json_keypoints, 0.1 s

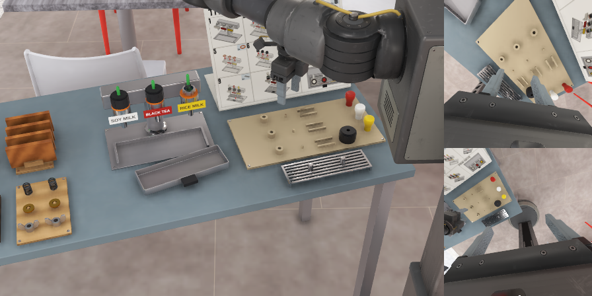R 457 -7 448, 0 0 -100, 0 -100 0, 110. L 442 322 160, 1 0 -100, 81 -59 0, 57. Base. Camera -840 465 1131, 74 2 -67, 0 -100 -3
{"right": {"points": [456.6, -6.6, 567.6, 456.6, 58.4, 447.6, 456.7, -71.6, 447.7]}, "left": {"points": [441.2, 321.4, 279.7, 473.3, 298.8, 159.9, 410.7, 344.5, 159.6]}, "base": [0.0, 0.0, 0.000]}

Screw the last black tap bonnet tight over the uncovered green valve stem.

{"right": {"points": [456.8, -7.0, 567.5, 456.7, 58.0, 447.5, 456.8, -72.0, 447.5]}, "left": {"points": [440.0, 290.8, 267.4, 475.2, 273.4, 147.5, 406.2, 308.7, 147.2]}, "base": [0.1, 0.0, 0.000]}
